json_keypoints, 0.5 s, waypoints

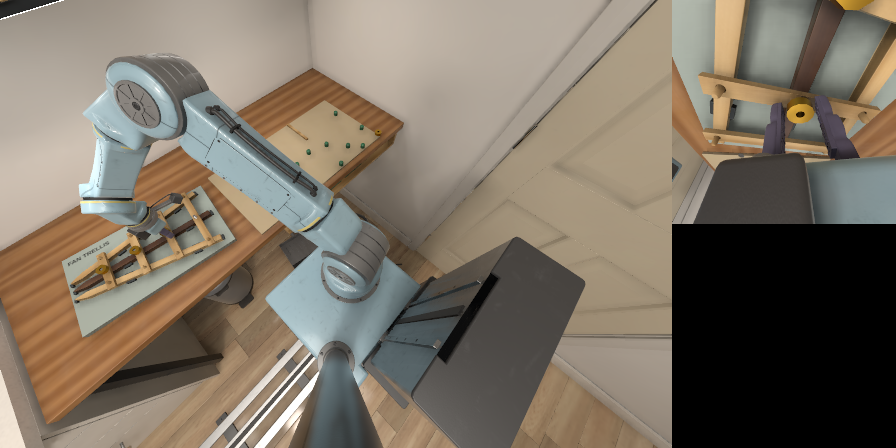R 527 295 934, 1 0 -100, 95 31 1, 31. Base. Camera -17 140 1546, 30 -32 -90, -72 -69 0
{"arm": {"points": [526.0, 294.1, 1054.2, 502.5, 286.5, 934.0, 551.2, 302.6, 934.4]}, "base": [0.0, 0.0, 0.000]}

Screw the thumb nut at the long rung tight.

{"arm": {"points": [533.9, 285.3, 1054.2, 522.6, 263.3, 934.0, 546.2, 308.8, 934.4]}, "base": [0.0, 0.4, 0.000]}
